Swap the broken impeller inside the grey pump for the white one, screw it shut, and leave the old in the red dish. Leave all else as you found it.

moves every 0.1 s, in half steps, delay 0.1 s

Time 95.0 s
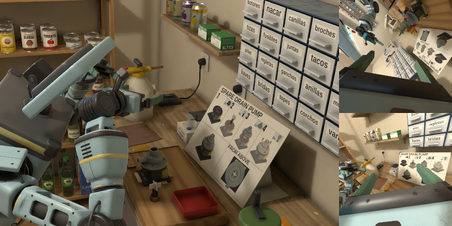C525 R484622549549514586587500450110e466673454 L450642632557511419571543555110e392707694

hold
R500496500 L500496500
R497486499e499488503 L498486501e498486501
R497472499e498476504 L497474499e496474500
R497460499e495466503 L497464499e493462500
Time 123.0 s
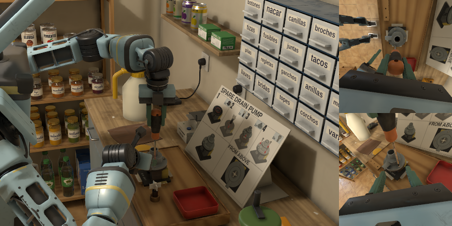C525 R485681552530552580594500465055e455676436 L494654565500600500597500524033e436606614

L496506498500384500500
L497506499500384500500e496484500
L498506497500386500500
L500506496502384499500
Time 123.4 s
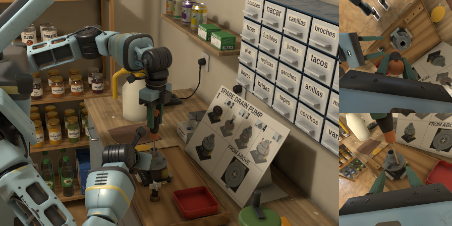C525 R485681552530552580594500465055e455676436 L493654565500600500555500583033e436603615

L500506493503382501500
L501506494502378499500
L501506494502378499500
L502506496502380499500
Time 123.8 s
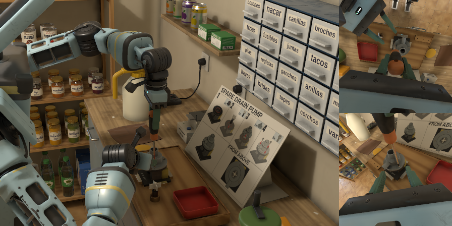C525 R485681552530552580594500465055e455676436 L493654563500600500460500592033e435600613

L505506497502380499500
L505506497502378499500
L506506498503378501500
L504502500502402499500
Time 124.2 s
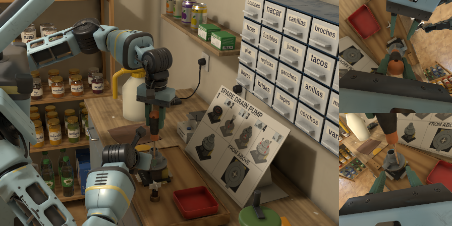C525 R485681552530552580594500465055e455676436 L494654563500600500407500537033e435597611

L503496501502448499500
L501492502500506500500
L498494504500566500500
L495498503500604500500e501508509
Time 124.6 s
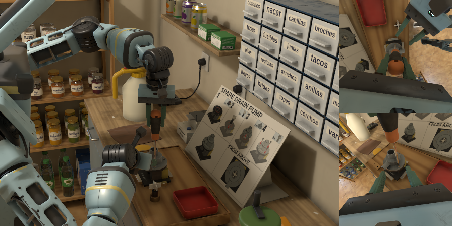C525 R485681552530552580594500465055e455676436 L494653563500600500400500507033e434595610

L497500502498616501500
L497500502498618501500
L498502504498618501500
L499500506498618501500
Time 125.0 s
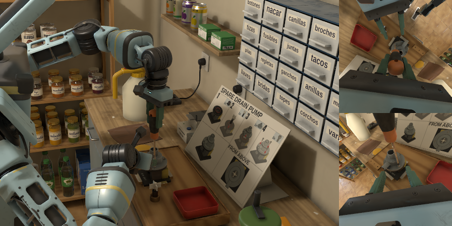C525 R485681552530552580594500465055e455676436 L493653563500600500442500581033e435598612

L500500507497618499500
L500500504497618499500
L502500503500616500500
L502500503500612500500e503506501
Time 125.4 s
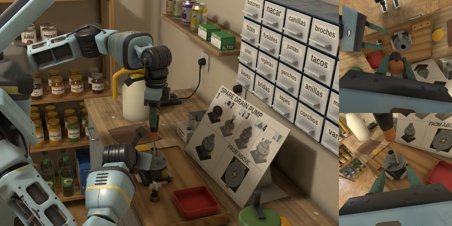C525 R485681552530552580594500465055e455676436 L493653565500600500526500596033e435602614

L504500502498612501500
L504500502498612501500
L504500502499612498500
L506502501499614498500
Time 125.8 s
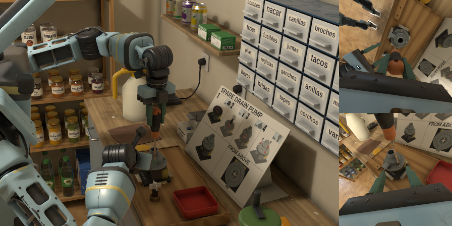C525 R485681552530552580594500465055e455676436 L494653565500600500590500544033e436604614

L504500500498614501500
L503500498498614501500
L505502497500614500500
L505502497500612500500
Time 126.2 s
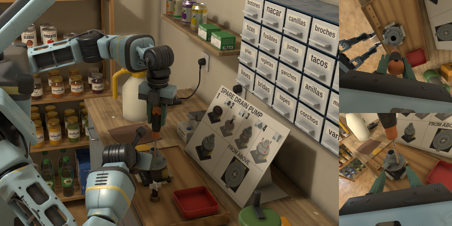C525 R485681552530552580594500465055e455676436 L495653565500600500596500471033e437607614

L501500494500612500500
L501500494500612500500
L500500496500614500500
L500500496498614501500e501500497
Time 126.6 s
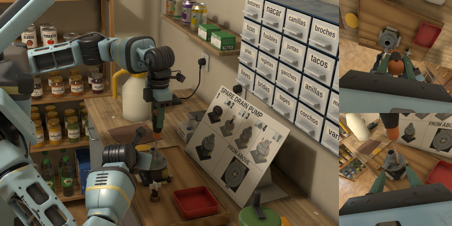C525 R485681552530552580594500465055e455676436 L496654564500600501531501405033e438609613

L499504498498578501500
L499510498500530500500
L500510500500506500500
L500506500
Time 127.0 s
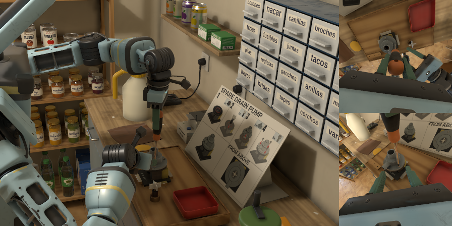C525 R485681552530552580594500465055e455676436 L495654563500600500485500401033e438609613

hold
hold
L501506502500450500500
L500506504500400500500
L502506506500384500500
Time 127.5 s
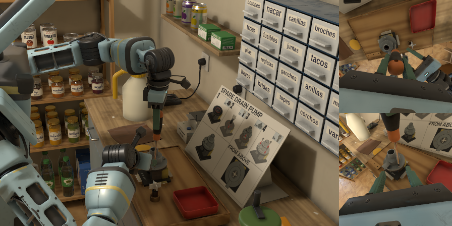C525 R485681552530552580594500465055e455676436 L495654564500600500499500400033e438609613

L500506504500384500500
L498506504500384500500
L498506504502386499500
L498506504500386500500
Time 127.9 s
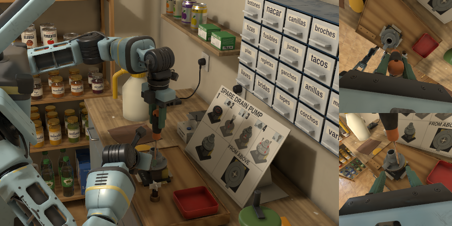C525 R485681552530552580594500465055e455676436 L495654565500600500575500434033e437608614

L497506502500384500500
L496506500502384499500
L496506500502386499500
L497506499500384500500e496486500
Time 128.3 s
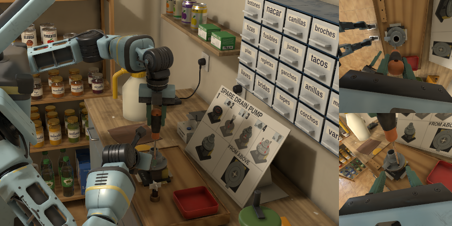C525 R485681552530552580594500465055e455676436 L494654565500600500599500513033e437606615

L496506498500384500500
L498506497502384499500
L498506497503386501500
L500506496502384499500
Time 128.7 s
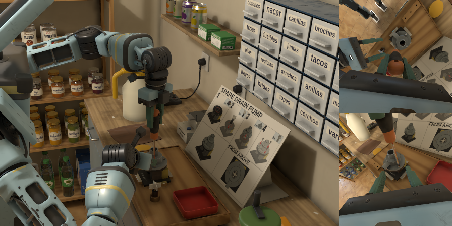C525 R485681552530552580594500465055e455676436 L493654565500600500555500584033e436603614

L500506496502382499500
L501506494502382499500
L501506494502378499500
L504506495502378499500
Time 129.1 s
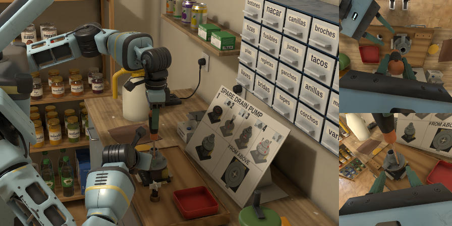C525 R485681552530552580594500465055e455676436 L493654564500600500471500596033e435601613

L505506497503380501500
L505506497502380499500
L506506498502378499500e498480489
L504502500502402499500
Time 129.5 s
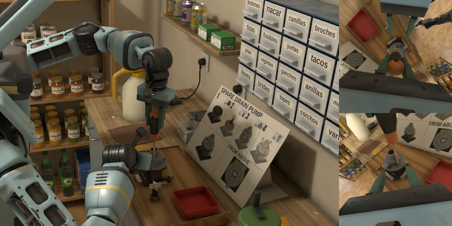C525 R485681552530552580594500465055e455676436 L494654563500600500407500537033e435598611

L503496501500448500500
L500492500500508500500
L498494501500568500500
L497498502500604500500
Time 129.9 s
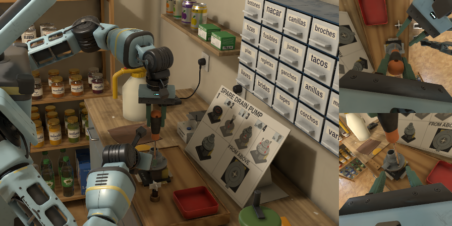C525 R485681552530552580594500465055e455676436 L494653562500600500400500495033e435595610

L495500503498614501500
L495500503498618501500
L496502505498618501500
L499500506497618499500
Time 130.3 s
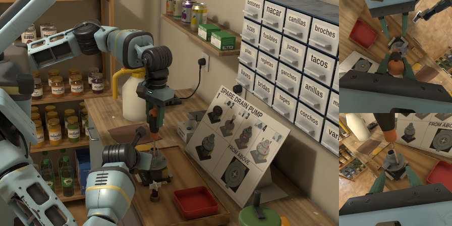C525 R485681552530552580594500465055e455676436 L493653563500600500433500574033e435599612

L502500506497618499500
L502500506500616500500
L500500504500616500500e501508502
L502500503500614500500
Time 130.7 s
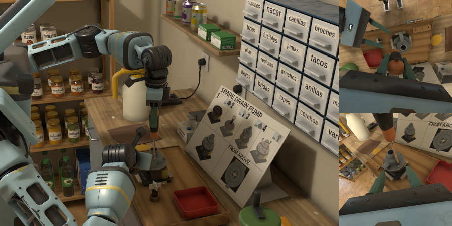C525 R485681552530552580594500465055e455676436 L493653564500600500516500599033e436602614

L504500502497612499500
L504502502498612501500
L505502504498612501500
L506500501500612500500
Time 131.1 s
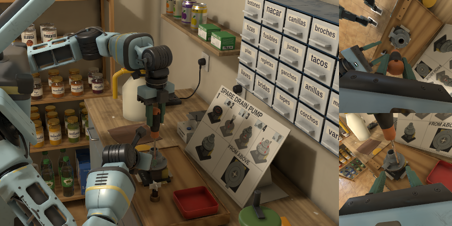C525 R485681552530552580594500465055e455676436 L494653565500600500585500553033e436605615

L504500500500612500500
L505500497498614501500
L505500497498614501500
L504500495499614498500
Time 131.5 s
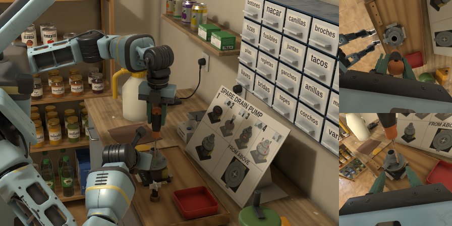C525 R485681552530552580594500465055e455676436 L495653565500600500596500471033e437607614

L501500494499612498500
L500502496500612500500
L501500494498616501500e501500494
L501500494498614501500
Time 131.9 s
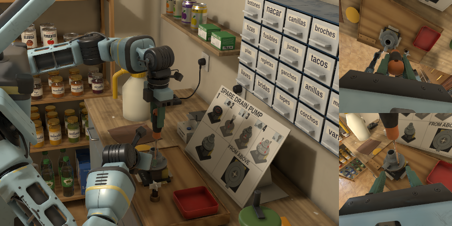C525 R485681552530552580594500465055e455676436 L495653564500600500541500409033e438609613

L501504497500578500500
L500512500500530500500
L500510500500506500500
hold
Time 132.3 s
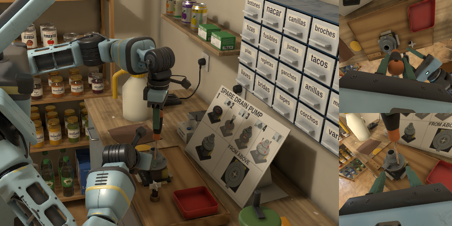C525 R485681552530552580594500465055e455676436 L496654564500600500486500401033e438609612

L500506500
hold
L500506500500496500500
L501506502500460500500
L500506504500412500500
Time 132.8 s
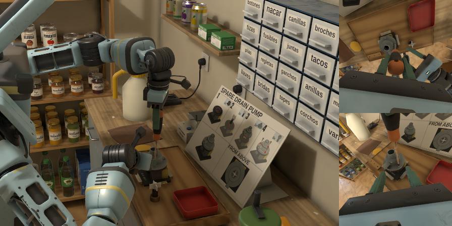C525 R485681552530552580594500465055e455676436 L496654564500600500486500401033e438609612

L500506504500388500500
L499506506500384500500
L498506504500384500500
L498506504500386500500
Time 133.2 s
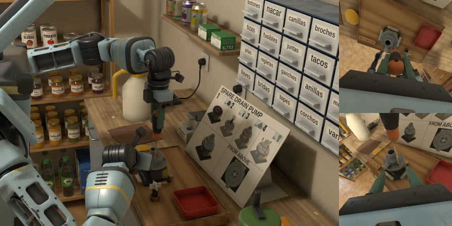C525 R485681552530552580594500465055e455676436 L495654564500600500547500412033e437609613

L497506502500386500500
L497506502500384500500
L496506500502384499500
L496506500502386499500
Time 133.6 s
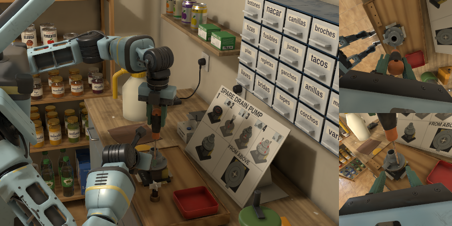C525 R485681552530552580594500465055e455676436 L495654565500600500599500488033e437607614

L497506499500386500500
L497506499500384500500e496486500
L496506498502384499500
L497506495502386499500
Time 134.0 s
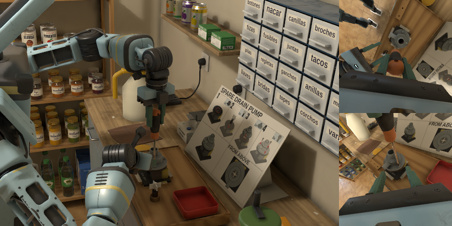C525 R485681552530552580594500465055e455676436 L494654565500600500574500567033e436605615

L500506496502384499500
L500506496502382499500
L501506494502380499500
L501506494502380499500
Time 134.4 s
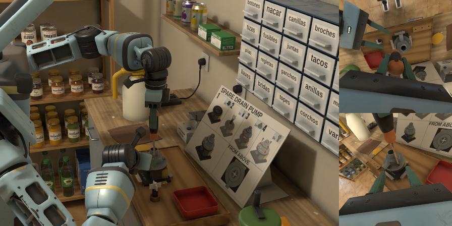C525 R485681552530552580594500465055e455676436 L493654564500600500498500600033e435602614

L504506495502378499500
L505506497500380500500
L505506497502378499500
L505506497502380499500e499480487
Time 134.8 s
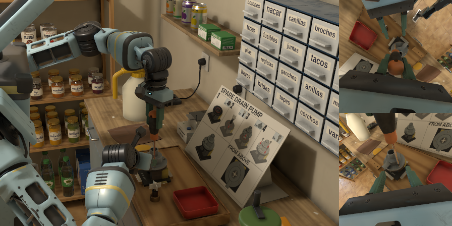C525 R485681552530552580594500465055e455676436 L493654563500600500420500561033e435599612

L506504498502394499500
L504498500500438500500
L501492502500494500500
L498492501500556500500
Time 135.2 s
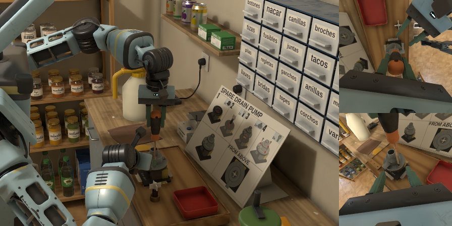C525 R485681552530552580594500465055e455676436 L494654562500600500400500495033e435596610

L494496502500598500500
L495500503498616501500
L498502504498618501500
L498502504498616501500
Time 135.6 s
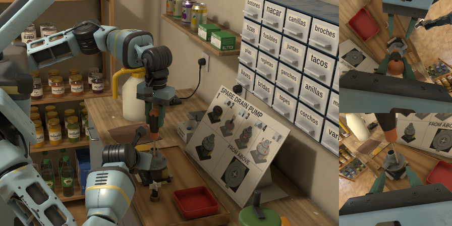C525 R485681552530552580594500465055e455676436 L494653563500600500416500554033e435598612

L496500505497618499500
L499500506497618499500
L502500506500618500500
L503500505500616500500
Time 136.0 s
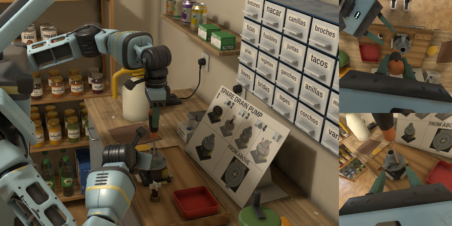C525 R485681552530552580594500465055e455676436 L493653564500600500489500599033e435602614

L502500503500614500500
L503502505498612501500
L503500505498612501500
L504500502497612499500e502504499
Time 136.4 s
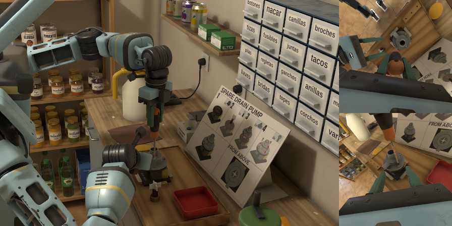C525 R485681552530552580594500465055e455676436 L494653565500600500569500573033e436605615

L504500500497614499500
L506500498500614500500
L506502498500614500500
L505500497500612500500
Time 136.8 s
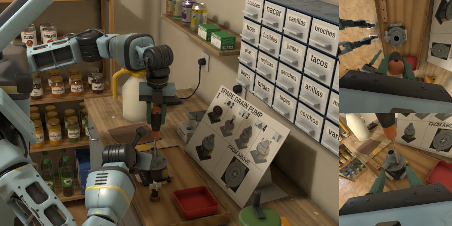C525 R485681552530552580594500465055e455676436 L495653565500600500600500496033e436606614

L502500496500612500500
L502500496498612501500
L502500496498614501500
L501500494500614500500
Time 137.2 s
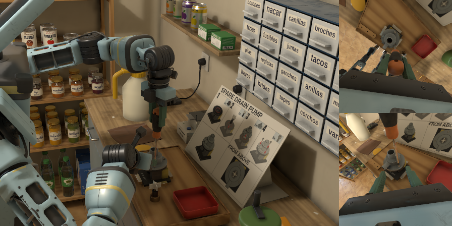C525 R485681552530552580594500465055e455676436 L495653565500600500563500422033e437608613

L500500496499616498500
L498504497500586500500
L499512498500540500500
L500512500
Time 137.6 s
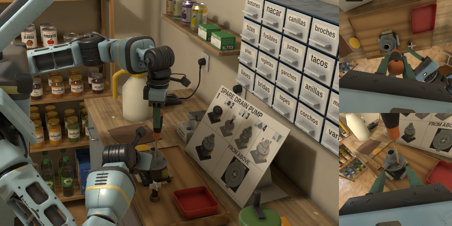C525 R485681552530552580594500465055e455676436 L495654564500600500489500401033e438610612

L500508500
hold
hold
L501508502500490500500
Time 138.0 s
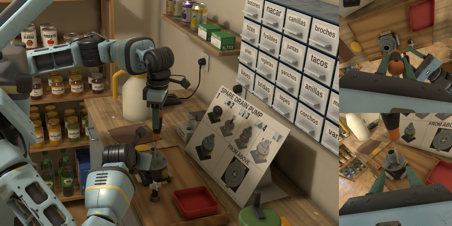C525 R485681552530552580594500465055e455676436 L495654564500600500484500401033e438610612

L502508503500448500500
L502508506500406500500
L502504506500386500500
L499504506500384500500
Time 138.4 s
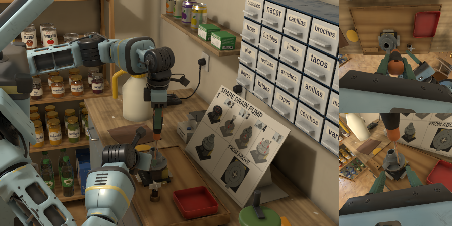C525 R485681552530552580594500465055e455676436 L496654564500600500521500402033e438610613

L498504504500384500500e497488507
L498504504502386499500
L497504502502386499500
L495504503500384500500
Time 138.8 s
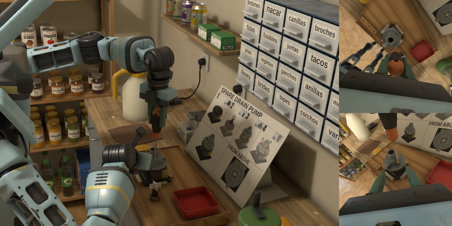C525 R485681552530552580594500465055e455676436 L495654565500600500587500451033e437608614

L497504502500386500500
L496504500500386500500
L496504498502384499500
L495504496503386501500
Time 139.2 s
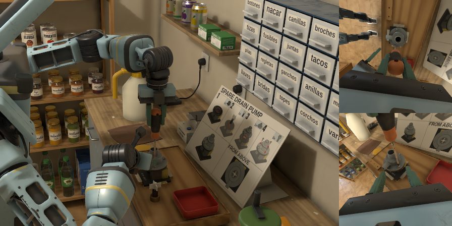C525 R485681552530552580594500465055e455676436 L494654565500600500597500524033e436606615

L498504497502386499500
L498504497500386500500
L498504497500382500500
L498504494502380499500
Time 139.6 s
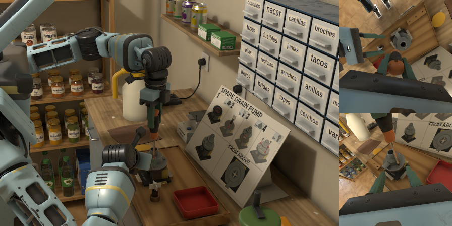C525 R485681552530552580594500465055e455676436 L493654565500600500536500593033e436604615

L500504493503380501500e497480492
L503504493503380501500
L504504495502380499500
L502504496502380499500
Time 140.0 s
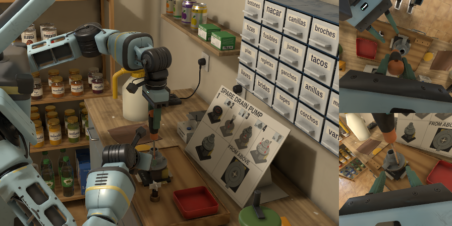C525 R485682552529552580594500465055e455676436 L493654563500600500450500587033e436601613

L505504497502378499500
L506504498503380501500
L506502498500402500500
L503494501500450500500
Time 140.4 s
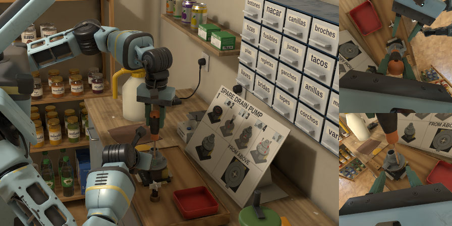C525 R485681552530552580594500465055e455676436 L494654562500600500401500515033e435598611

L500490500500508500500
L497492502500566500500
L495498503500604500500
L495500503498616501500
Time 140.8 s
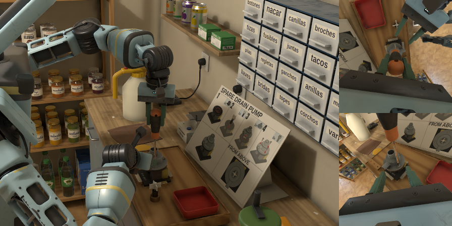C525 R485681552530552580594500465055e455676436 L494652563500600500401500517033e435597611

L496500505498618501500
L498500504497618499500
L498502504497618499500
L499500506500618500500
